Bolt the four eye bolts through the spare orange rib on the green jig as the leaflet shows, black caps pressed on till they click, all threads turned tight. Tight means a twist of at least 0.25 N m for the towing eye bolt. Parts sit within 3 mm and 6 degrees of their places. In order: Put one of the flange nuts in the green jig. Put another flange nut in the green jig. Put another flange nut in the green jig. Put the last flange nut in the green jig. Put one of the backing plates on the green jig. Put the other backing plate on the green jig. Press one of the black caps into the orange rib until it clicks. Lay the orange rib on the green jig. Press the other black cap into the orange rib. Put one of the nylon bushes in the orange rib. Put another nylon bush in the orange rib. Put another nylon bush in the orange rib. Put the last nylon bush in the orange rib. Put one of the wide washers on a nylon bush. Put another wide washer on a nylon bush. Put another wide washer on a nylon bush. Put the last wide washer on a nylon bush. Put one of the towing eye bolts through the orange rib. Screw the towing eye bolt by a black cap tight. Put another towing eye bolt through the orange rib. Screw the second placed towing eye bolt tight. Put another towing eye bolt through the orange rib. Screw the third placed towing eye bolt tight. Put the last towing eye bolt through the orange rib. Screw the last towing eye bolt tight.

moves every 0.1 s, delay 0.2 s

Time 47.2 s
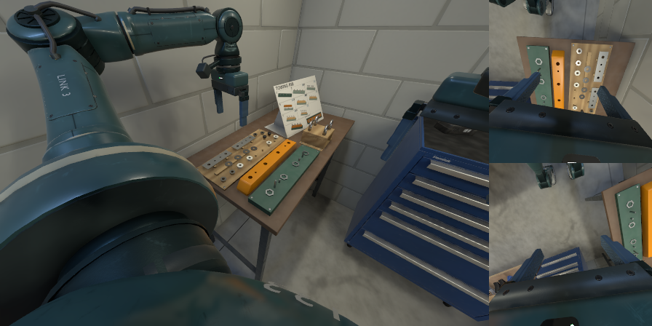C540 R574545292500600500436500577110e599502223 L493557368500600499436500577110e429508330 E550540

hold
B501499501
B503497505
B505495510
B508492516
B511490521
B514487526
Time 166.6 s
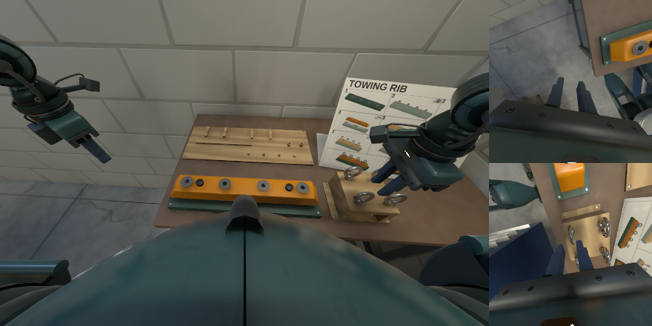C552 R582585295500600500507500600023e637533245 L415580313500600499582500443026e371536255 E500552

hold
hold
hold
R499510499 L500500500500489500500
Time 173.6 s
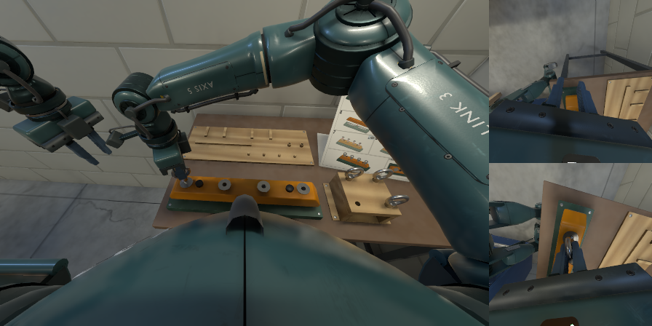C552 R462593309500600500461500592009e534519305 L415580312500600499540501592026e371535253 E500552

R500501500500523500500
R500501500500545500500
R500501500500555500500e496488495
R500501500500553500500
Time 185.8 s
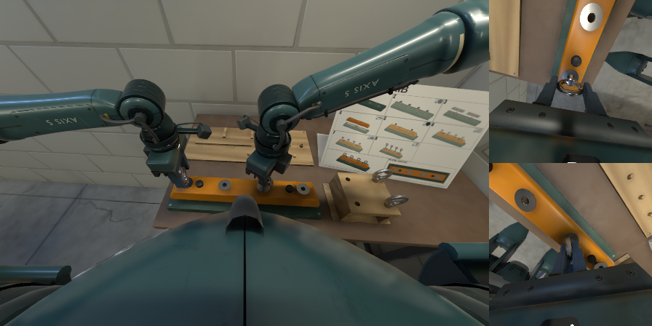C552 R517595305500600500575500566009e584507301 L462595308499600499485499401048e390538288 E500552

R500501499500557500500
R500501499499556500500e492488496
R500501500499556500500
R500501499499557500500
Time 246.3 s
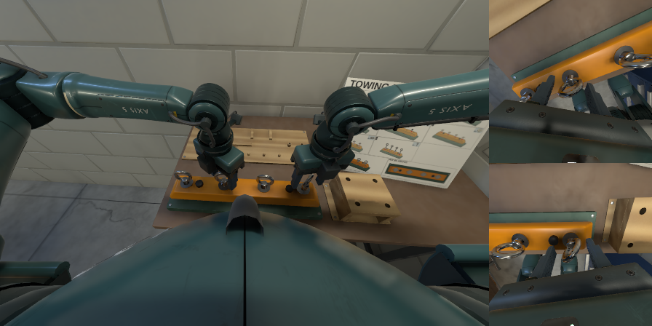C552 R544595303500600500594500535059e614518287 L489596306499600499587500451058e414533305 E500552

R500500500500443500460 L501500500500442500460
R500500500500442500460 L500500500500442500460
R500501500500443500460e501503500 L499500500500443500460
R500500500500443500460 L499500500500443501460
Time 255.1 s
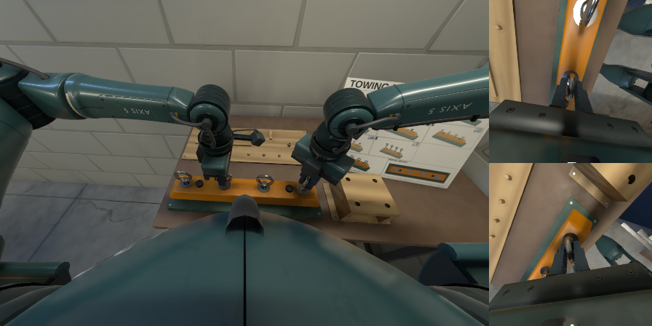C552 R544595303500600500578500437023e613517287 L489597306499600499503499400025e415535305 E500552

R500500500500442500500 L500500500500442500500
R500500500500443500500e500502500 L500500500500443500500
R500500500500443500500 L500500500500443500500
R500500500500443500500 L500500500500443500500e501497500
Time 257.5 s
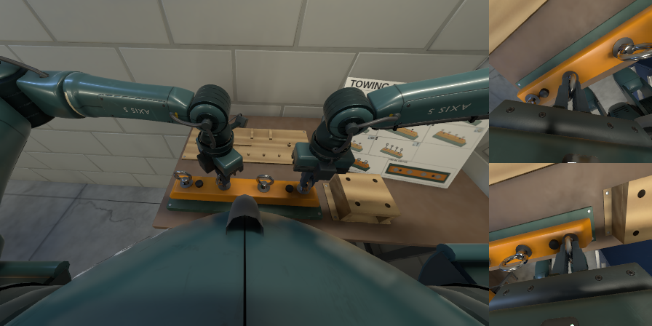C552 R544595303500600500598500482009e614517287 L489597306499600499557500418009e415534305 E500552

R500500500500534500500 L499500500499529500500
R500500500500513500500 L500500500499527500500
L500500500500517500500
L499500500500506500500
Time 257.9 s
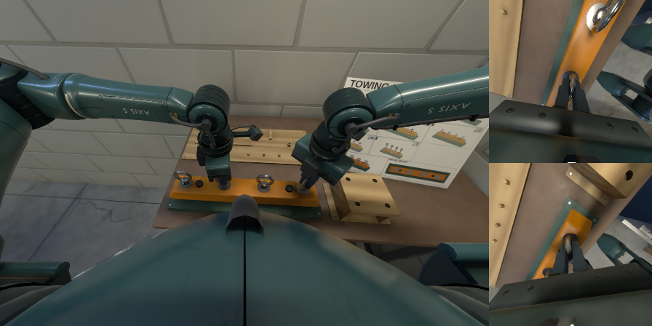C552 R544595303500600500562500422009e613516287 L489597306499600499499499400009e415535305 E500552

hold
hold
R499500500500477500540 L500500500500477500540e500496500
R500500500500454500540 L500500500500453500540
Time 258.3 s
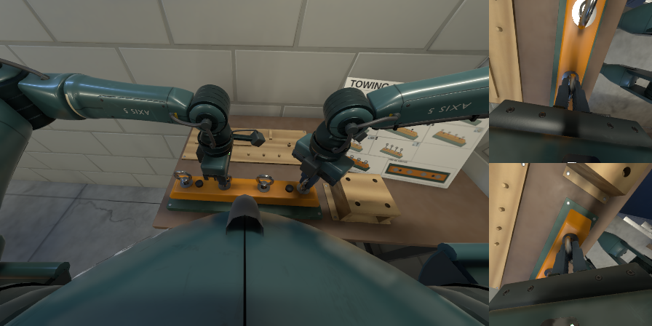C552 R544595303500600500562500421009e613516287 L489597306499600499489499401009e414535305 E500552

R500500500500443500540 L500500500500443500540
R500501499500443500538e501503500 L500500500500443500536
R500500500500443500500 L500500500500443500500
R500500500500442500500e500501500 L500500500500442500500
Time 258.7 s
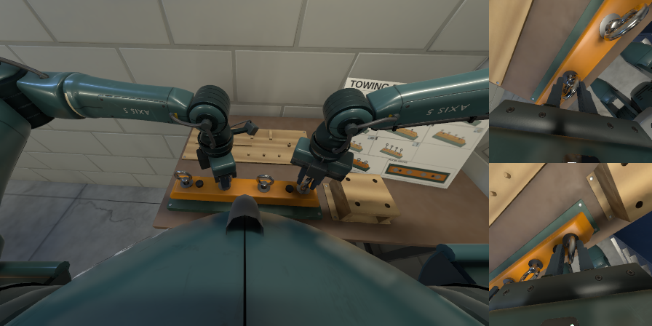C552 R544595303500600500593500463029e614518287 L489597306499600499541499409031e415534305 E500552

R500500500500442500500 L500500500500442500500
R500500500500442501500 L500500500500442501500e500495500
R500500500500442501500e501502499 L500500500500443501500
R500500500500443500460 L500499500500443500460
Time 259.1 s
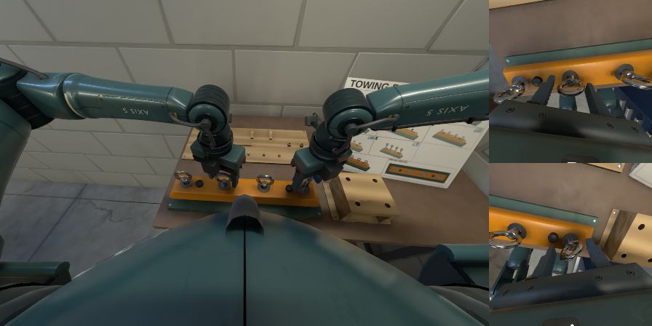C552 R544595303500600500584500554058e614519287 L489597306499600499598500480058e415534305 E500552

R500500500500442500460 L500499500500442500460
R500501500500442500460 L500501500500442500460
R500500500500442500460e500501500 L501500500500442500460
R500500500500451500462 L500500500500451500463
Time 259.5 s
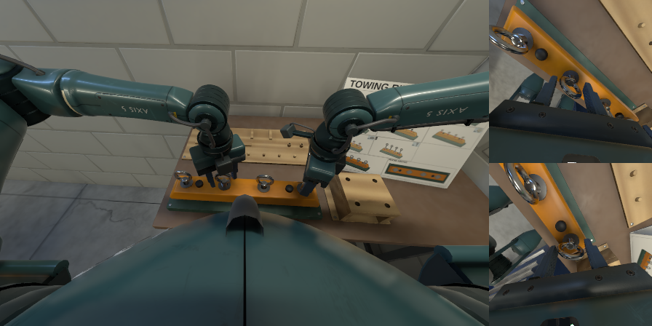C552 R544596303500600500527500596047e614520287 L489597306499600499587501550046e415533305 E500552

R500499500500489500500 L499500500500489500500
R500500500500532500500e500498500 L500500500500531500500
R500500500500553500500 L500500500500553500500
R500500500500557500500 L500500500500558500500
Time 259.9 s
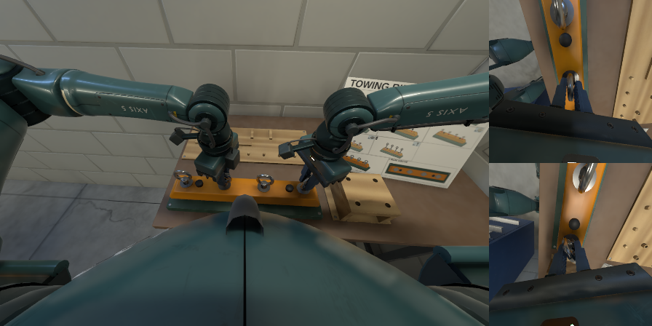C552 R544595303500600500470500595012e615520287 L489597306499600499545501589011e415533305 E500552

R500500500500558500500e498496500 L500500499500558500500
R500500500500558500500 L500500499500557500500
R500500500500557500500 L500500499500557500500
R500500500500557500500e499497500 L500500499500558500500
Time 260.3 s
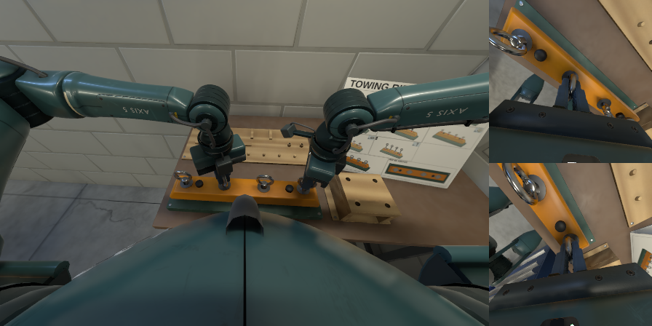C552 R544596303500600500557500582009e614519287 L489597306499600499598501519009e415534305 E500552

R500500500500557500500 L500500499499558500500
R500500500500558500500 L500500500499558500500
R500500500500558500500e498496500 L500500500499558500500e500498500
R499500500500557500500 L499500500500555500500
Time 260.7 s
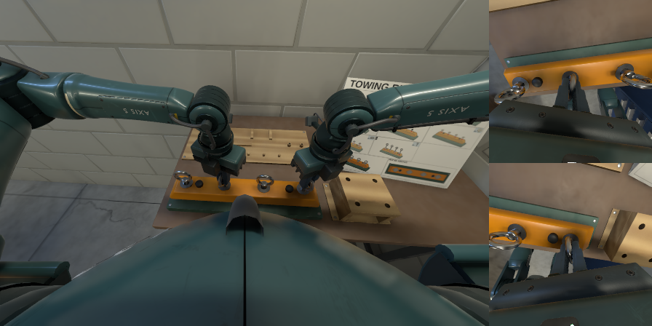C552 R544596303500600500599500513009e614518287 L489597306499600499580500440009e415535305 E500552

R499500500500558500500 L499500499500546500500
R499500500500554500500e499497500 L499500500500535500500
R500500500500534500500 L499500500500530500500
R499500500500513500500 L499500500500527499500
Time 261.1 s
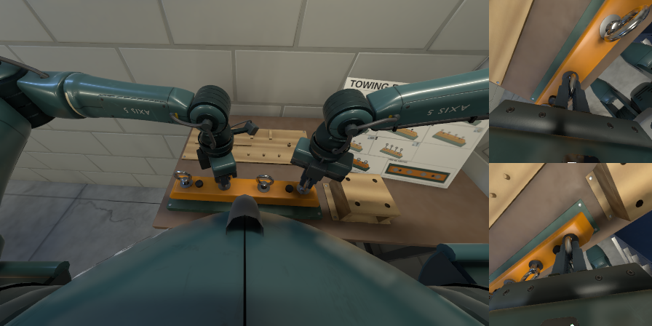C552 R544596303500600500583500444009e613517287 L489597306499600499526500403009e415534305 E500552

L499499500500518499500
hold
L499499500500502500500
hold
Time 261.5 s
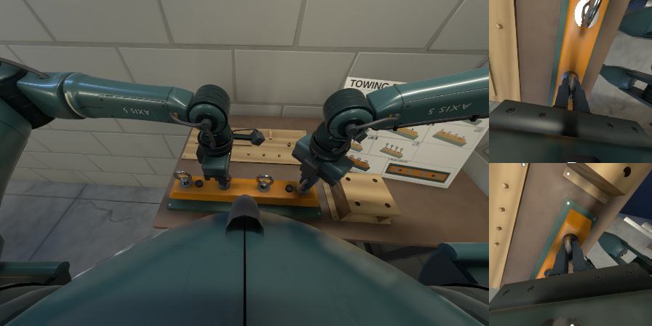C552 R544595303500600500562500421009e613516287 L489597306499600499490499401009e414534305 E500552

R499500500500496500540 L499499500500501500515
R499500500500477500540
R500500500499455500540 L500499500
R501500500499444500536e501502500
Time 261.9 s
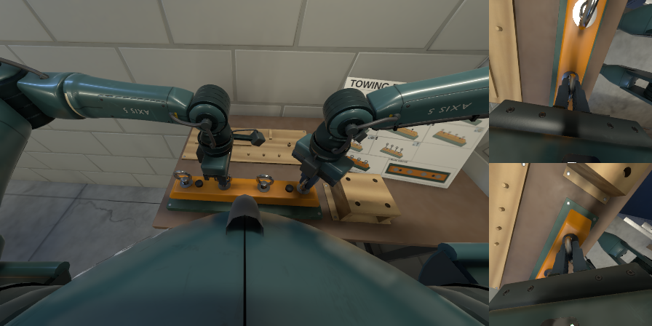C552 R544595303500600500563500422013e613516287 L489597306499600499489499401012e414534305 E500552

R501500500500443500500 L501499500
R500500500500443501500 L500492500
R500500499500443501500e501502499 L500484500
R500500500500443500500 L500476500
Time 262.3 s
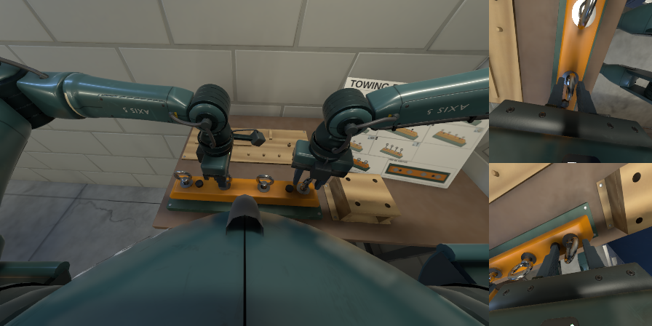C552 R544596303500600500600500494054e614518287 L489596306499600499489499401024e415534305 E500552

R500500500501443500500 L497473500
R500500500500442500500 L484472503
R500500500500442500460e500501500 L469475506500500500516
R499500500500442500460 L457480507
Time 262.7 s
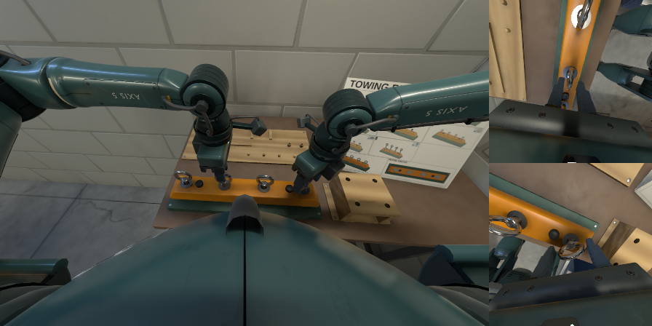C552 R544596303500600500572500570058e614520287 L488586306499600499489499401024e412528303 E500552

R499500500500443500460 L451485508
R500500500500443500460e501502500 L449488509e459498467
R501500500500448500465 L449489509e464499466
R500500500500473500500 L449489508e467501465
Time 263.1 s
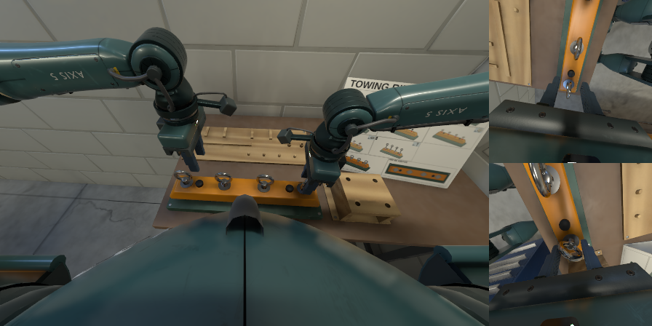C552 R544596303500600500496500600031e614520287 L470578309500600499489499401040e395527292 E500552

R500500500500502500500 L451490508
R500500500500521500500 L456491508
R500500500500527500500 L464492506
R500500500500529500500 L474494504
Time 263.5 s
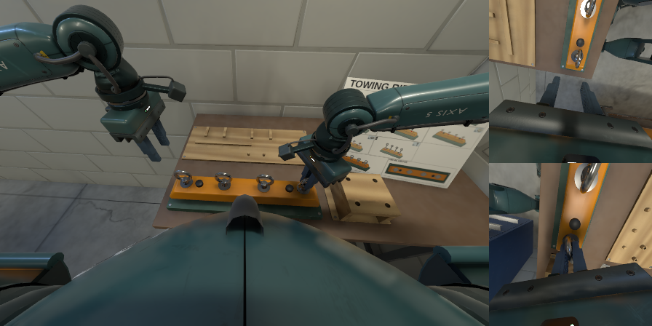C552 R544596303500600500470500595009e615520287 L449574313500600499489499401040e382528277 E500552

R500500500500527500500e499497500 L483495503
R500500500500517500500 L491498502
hold
hold
